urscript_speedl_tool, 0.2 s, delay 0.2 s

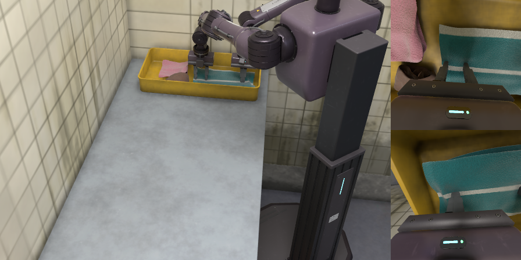R 211 1232 1847, -1 100 0, -99 -1 15, 0. L 26 1239 1878, 1 100 0, 99 -1 -15, 36. Base. Camera 1266, 0 64 77, 100 0 0

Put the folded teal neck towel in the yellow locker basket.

speedl(in_tool([-0.004, -0.053, -0.004, 0.00, 0.00, 0.00]), a=5) # right
rq_move(255) # right
speedl(in_tool([0.000, 0.002, 0.000, 0.00, 0.00, 0.00]), a=5) # left
rq_move(172) # left
set_base([0.000, 0.000, 0.00])
